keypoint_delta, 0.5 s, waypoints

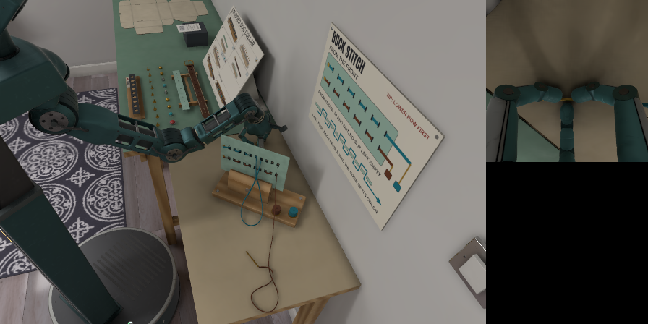R 86 890 887, 0 100 0, -72 0 -69, 16, tips 0 -17 137, 14 8 136, -14 8 136. Base. Camera 889, 3 74 67, 100 -4 0

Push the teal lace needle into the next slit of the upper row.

R500487500502500505498500495t500500500i501500501m499500501 B500500500
